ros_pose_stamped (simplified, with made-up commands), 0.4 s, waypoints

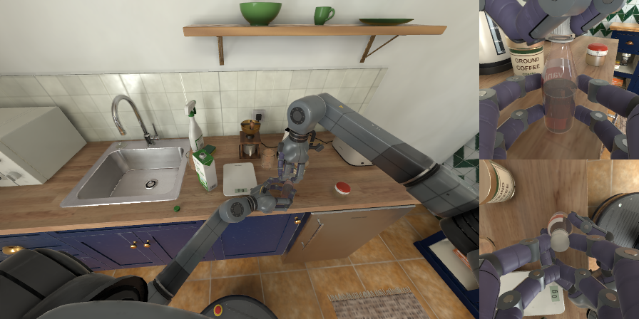R 593 -28 141, 1 0 -100, -96 -29 -1, 16, tips 22 -17 175, 22 19 175, -22 6 174, -22 -6 174. L 593 -45 49, 71 -67 -21, -68 -73 0, 36, tips 22 28 175, 22 -27 176, -22 -27 175, -22 28 175. Camera 130 24 610, 71 22 -67, 29 -96 0
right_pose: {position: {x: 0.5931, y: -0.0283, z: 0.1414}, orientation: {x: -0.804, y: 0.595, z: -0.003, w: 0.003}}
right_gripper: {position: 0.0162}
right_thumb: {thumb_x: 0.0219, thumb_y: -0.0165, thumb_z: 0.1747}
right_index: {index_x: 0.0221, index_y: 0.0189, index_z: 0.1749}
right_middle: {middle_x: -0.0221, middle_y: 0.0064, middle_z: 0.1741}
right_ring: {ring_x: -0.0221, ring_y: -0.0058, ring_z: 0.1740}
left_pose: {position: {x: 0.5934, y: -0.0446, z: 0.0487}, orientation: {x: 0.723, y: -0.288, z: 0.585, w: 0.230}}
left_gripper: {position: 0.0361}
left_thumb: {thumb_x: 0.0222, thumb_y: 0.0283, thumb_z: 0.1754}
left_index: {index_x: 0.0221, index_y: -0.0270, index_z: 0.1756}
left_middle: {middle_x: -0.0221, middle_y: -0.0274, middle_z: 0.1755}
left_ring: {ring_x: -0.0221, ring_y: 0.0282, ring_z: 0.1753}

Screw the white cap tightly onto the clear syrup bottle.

right_pose: {position: {x: 0.6088, y: -0.0312, z: 0.1418}, orientation: {x: -0.512, y: 0.859, z: -0.004, w: 0.004}}
right_gripper: {position: 0.0015}
right_thumb: {thumb_x: 0.0220, thumb_y: 0.0132, thumb_z: 0.1591}
right_index: {index_x: 0.0221, index_y: -0.0255, index_z: 0.1485}
right_middle: {middle_x: -0.0221, middle_y: -0.0335, middle_z: 0.1463}
right_ring: {ring_x: -0.0221, ring_y: 0.0329, ring_z: 0.1463}
left_pose: {position: {x: 0.5931, y: -0.0445, z: 0.0485}, orientation: {x: 0.722, y: -0.288, z: 0.585, w: 0.230}}
left_gripper: {position: 0.0212}
left_thumb: {thumb_x: 0.0221, thumb_y: 0.0146, thumb_z: 0.1708}
left_index: {index_x: 0.0221, index_y: -0.0065, index_z: 0.1681}
left_middle: {middle_x: -0.0221, middle_y: -0.0068, middle_z: 0.1681}
left_ring: {ring_x: -0.0221, ring_y: 0.0072, ring_z: 0.1679}
